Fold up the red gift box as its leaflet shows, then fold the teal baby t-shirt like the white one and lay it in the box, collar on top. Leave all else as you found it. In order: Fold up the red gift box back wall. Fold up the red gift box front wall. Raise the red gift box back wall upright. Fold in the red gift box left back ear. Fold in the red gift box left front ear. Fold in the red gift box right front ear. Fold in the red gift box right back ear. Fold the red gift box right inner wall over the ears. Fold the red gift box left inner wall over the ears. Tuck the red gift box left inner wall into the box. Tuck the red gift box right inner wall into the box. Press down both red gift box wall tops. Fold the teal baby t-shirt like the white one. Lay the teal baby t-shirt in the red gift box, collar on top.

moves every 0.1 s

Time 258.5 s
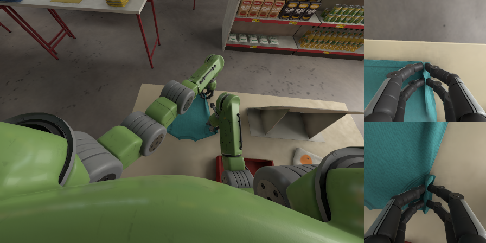C565 R548669321500600500593500538000t518495647i518511647m482508647r482491647e551625246 L540668378500600500599500489000t518505647i518488647m482492647r482508647e497590316

R499494498 L497500498499500496500e492511497
R497489499500502500500 L497497499499500494500
R495486500500503500500 L496496499499500492500
R493487500500504500500 L496495498499500492500
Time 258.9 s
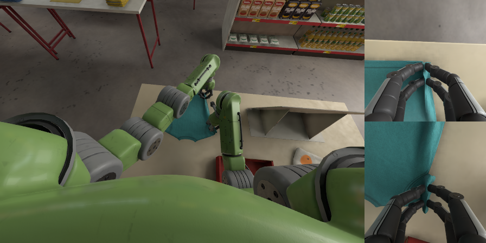C565 R546665320500600500594500535000t518495647i518511647m482508647r482491647e551623246 L539668378509600499599491489000t518505647i518489647m482492647r482508647e493595314

R492487500500505500500 L495494498499500491500
R490487500500507500500 L495494499499500491500
R487487500500509500500 L494495500499500491500
R485488501500511500500 L494495500499500491500
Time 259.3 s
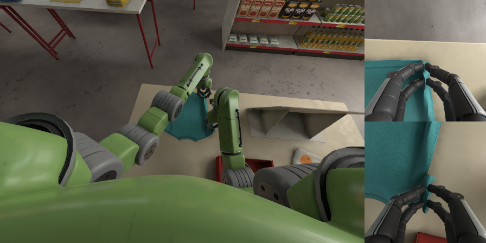C565 R542660321500600500597500525000t518495647i518511647m482508647r482491647e551621247 L537666378521598498597479489000t518505647i518489647m482492647r482508647e487598312

R483488501500513500500 L493494500499500490500
R481489501500514500500 L493494499499500490500
R479491501500515500500 L492495500499500490500
R477492502500516500500 L492496500498500490500
